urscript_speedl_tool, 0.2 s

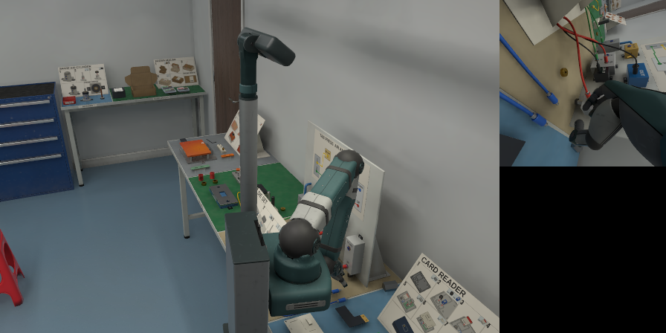R 364 1130 1306, 60 80 4, -8 0 100, 13, tips 17 27 106, 17 67 108, 7 43 74. Base. Camera 2063, 0 44 90, 100 0 0

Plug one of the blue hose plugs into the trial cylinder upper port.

speedl(in_tool([0.129, -0.001, 0.022, -0.17, -0.03, -0.12]), a=5)
rq_move(222)
set_thumb([0.000, 0.000, 0.000])
set_index([0.000, 0.000, 0.000])
set_middle([0.000, 0.000, 0.000])
set_base([0.000, 0.000, 0.00])
